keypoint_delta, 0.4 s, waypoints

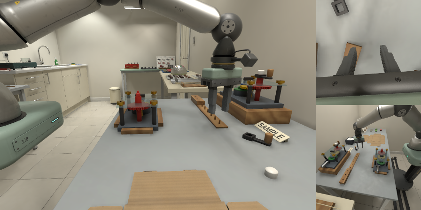R 184 151 478, 0 100 0, -91 -1 -42, 42. Base. Camera 1029, 0 28 96, 100 1 0

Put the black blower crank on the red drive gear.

R573534454494499514508500491 B500500500
